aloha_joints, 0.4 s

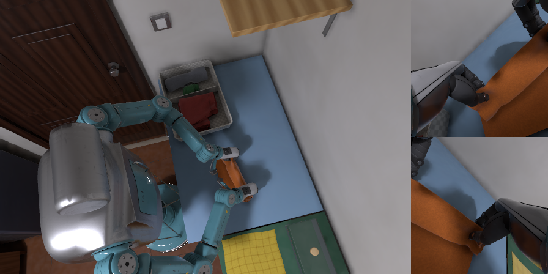R joints 40 22 -61 85 4 -63 62, 539 -108 839, 11 0 -99, 99 -1 11, 8, tips 15 26 125, 22 50 125, 2 49 127. L joints 53 21 -83 86 9 -66 80, 523 72 840, 10 0 -99, -99 0 -10, 6, tips 16 -31 125, 21 -52 126, 4 -51 126. Torso joints 382. Base. Camera 363 -256 2044, 5 37 -93, 95 -32 -7
[0.926, 0.371, -1.449, 1.497, 0.160, -1.147, 1.389, 0.06, 0.016, -0.031, 0.125, 0.021, -0.052, 0.126, 0.004, -0.051, 0.126, 0.695, 0.376, -1.064, 1.490, 0.070, -1.099, 1.075, 0.09, 0.015, 0.026, 0.125, 0.022, 0.050, 0.125, 0.002, 0.049, 0.127, 0.382, 0.000, 0.000, 0.000]

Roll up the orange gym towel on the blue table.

[0.856, 0.387, -1.511, 1.524, -0.252, -1.138, 1.623, 0.00, 0.018, -0.060, 0.113, 0.019, -0.032, 0.117, 0.005, -0.040, 0.120, 0.579, 0.392, -1.071, 1.524, -0.360, -0.966, 1.307, 0.00, 0.018, 0.060, 0.113, 0.018, 0.030, 0.116, 0.005, 0.039, 0.121, 0.383, 0.000, 0.000, 0.000]
